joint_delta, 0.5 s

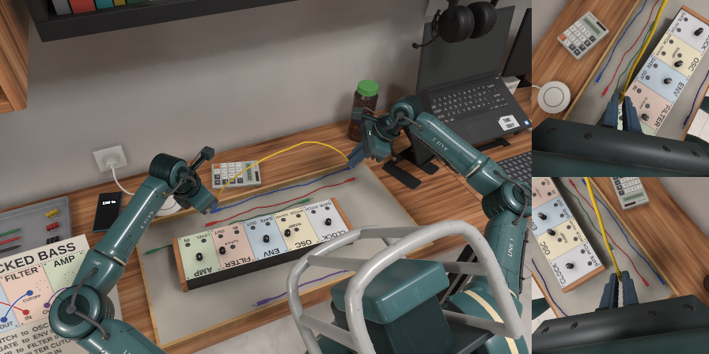R joints 103 50 -83 78 -72 83 -41, 570 -249 180, 26 40 -88, 93 -35 12, 8. L joints 104 42 -85 86 -74 78 -24, 551 149 169, 24 -39 -89, -93 -37 -8, 8. Torso joints 191. Base. Camera -104 229 919, 66 -23 -71, -32 -95 0

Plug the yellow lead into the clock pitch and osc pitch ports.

R426693542718604302563492 L438587529713456259679492 B500500500
